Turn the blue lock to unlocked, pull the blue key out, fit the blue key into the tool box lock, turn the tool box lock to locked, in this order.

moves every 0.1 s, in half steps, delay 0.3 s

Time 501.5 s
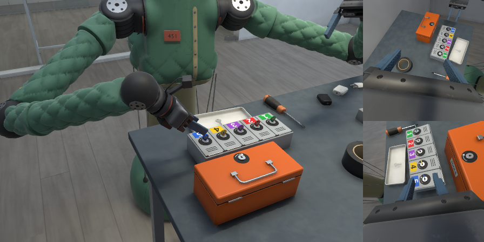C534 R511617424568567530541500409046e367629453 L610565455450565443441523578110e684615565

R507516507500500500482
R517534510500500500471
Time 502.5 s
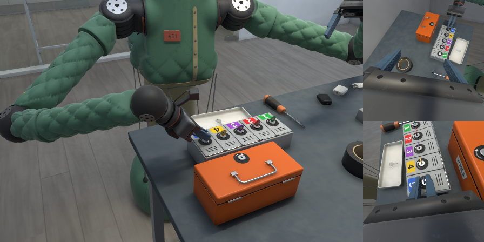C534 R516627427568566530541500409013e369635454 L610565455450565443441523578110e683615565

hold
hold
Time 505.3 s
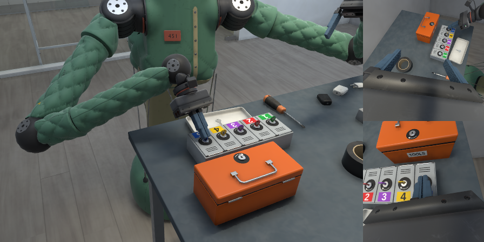C534 R516627425537566435414500450001e380644453 L610565455450565443441523578110e683615565

R496498501502508499500
R496498501500502500500
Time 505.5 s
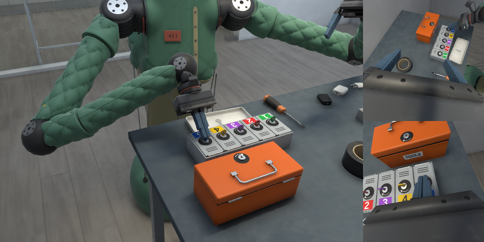C534 R515627425529566431408499460001e386645451 L610565455450565443441523578110e683615565

hold
hold
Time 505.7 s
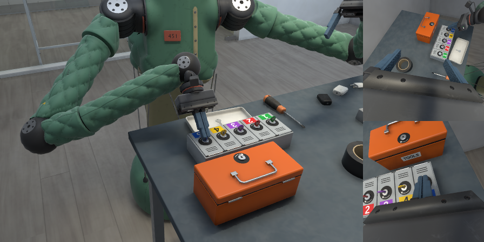C534 R515627425526567430406500465001e387641448 L610565455450565443441523578110e683615565

R498492501500498500500e497486495
R500488503500496500500e492472489
R500478503500496500500e492464486
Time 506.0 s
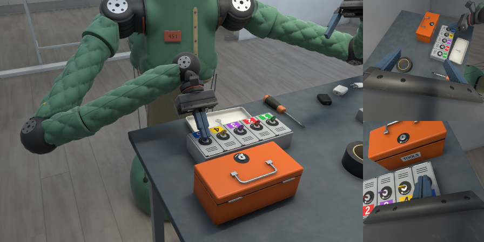C534 R515627425526566430406500466001e387641448 L610565455450565443441523578110e683615565

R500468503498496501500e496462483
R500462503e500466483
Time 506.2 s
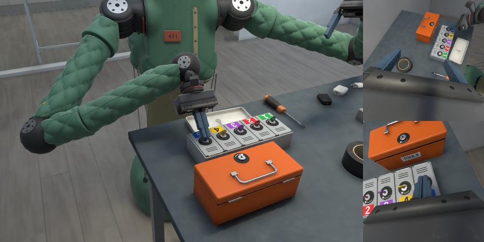C534 R515627425526567430406500465001e387640447 L610565455450565443441523578110e683615565

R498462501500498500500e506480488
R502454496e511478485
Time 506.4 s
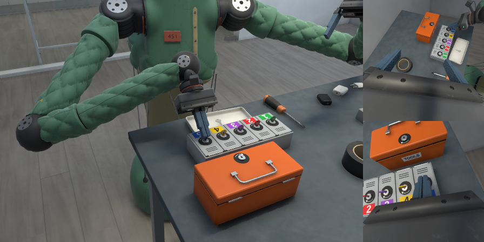C534 R515626425527567431407500464001e386636446 L610565455450565443441523578110e683616565

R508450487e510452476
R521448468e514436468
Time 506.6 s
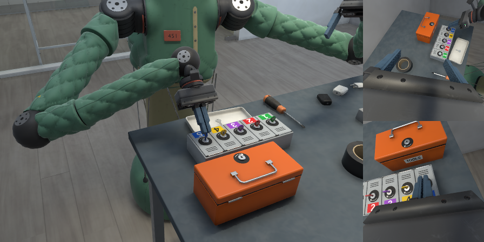C534 R516622425528566431407499463002e386632444 L610565455450565443441523578110e683615565

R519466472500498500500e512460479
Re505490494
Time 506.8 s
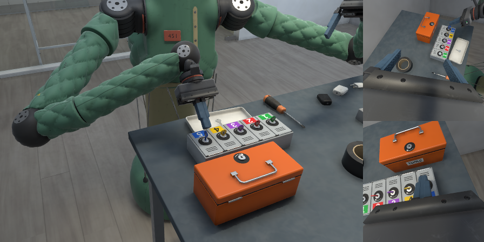C534 R516618425528567431407500462000e387629443 L610565455450565443441523578110e684615565

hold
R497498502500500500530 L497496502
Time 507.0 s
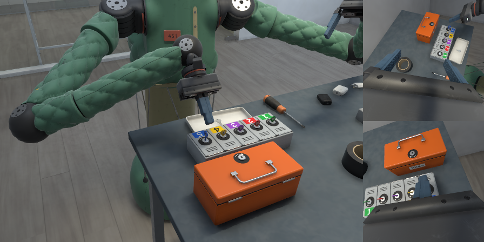C534 R518612421528567431407500462000e388622439 L610565455450565443441523578110e683615565

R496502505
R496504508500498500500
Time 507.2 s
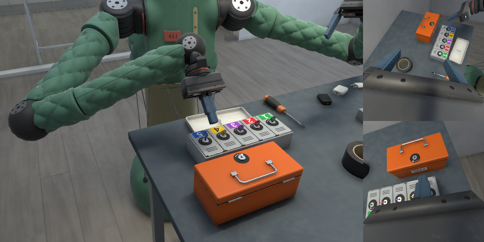C534 R519611420528567431408499461000e389620438 L610565455450565443441523578110e683616565

R491510511499498498500
R486516515
